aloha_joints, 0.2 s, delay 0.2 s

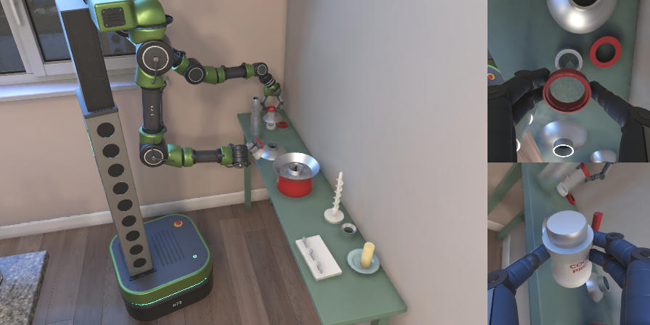R joints 13 -15 98 45 -77 -42, 490 -131 809, 77 59 -23, 47 -28 84, 39, tips 0 -28 144, 12 29 146, -12 28 146. L joints -4 39 49 20 -53 147, 749 141 833, 0 0 -100, 87 -50 0, 41, tips 0 29 145, 12 -29 147, -12 -29 147. Torso joints 633. Base. Camera -201 -1447 1806, 36 73 -58, 89 -45 -1
[-0.075, 0.682, 0.856, 0.352, -0.921, 2.570, 0.32, 0.000, 0.029, 0.145, 0.012, -0.029, 0.147, -0.012, -0.029, 0.147, 0.228, -0.260, 1.703, 0.778, -1.337, -0.730, 0.31, 0.000, -0.028, 0.144, 0.012, 0.029, 0.146, -0.012, 0.028, 0.146, 0.633, 0.000, 0.000, 0.000]

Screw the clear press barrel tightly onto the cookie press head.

[-0.073, 0.603, 1.141, 0.378, -1.044, 2.555, 0.20, 0.000, 0.008, 0.138, 0.012, -0.011, 0.142, -0.012, -0.010, 0.142, 0.228, -0.261, 1.705, 0.778, -1.337, -0.730, 0.19, 0.000, 0.003, 0.132, 0.012, 0.002, 0.137, -0.012, 0.001, 0.136, 0.633, 0.000, 0.000, 0.000]
